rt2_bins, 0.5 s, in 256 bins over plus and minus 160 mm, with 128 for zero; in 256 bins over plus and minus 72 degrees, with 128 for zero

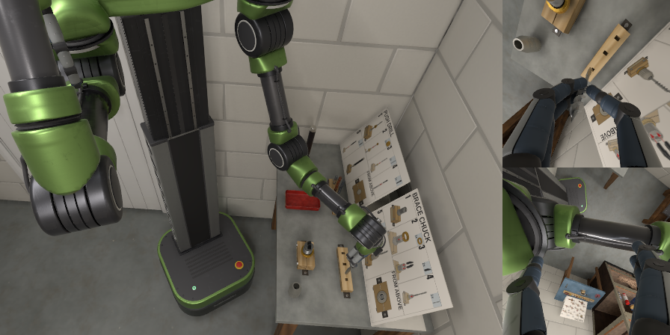R 213 -265 1704, 0 0 -100, 100 0 0, 126, tips 0 -75 146, 12 74 147, -12 74 147. L 584 343 977, 0 -13 -99, 4 99 -13, 1, tips 0 9 145, 12 -7 146, -12 -12 147. Camera 796 -236 2034, -53 34 -78, 49 87 4

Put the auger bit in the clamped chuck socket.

0 128 128 128 128 128 128 0 128 128 128 128 128 128 128 128 128 54 88 186 128 128 128 255 128 127 128 128 130 128 128 130 127
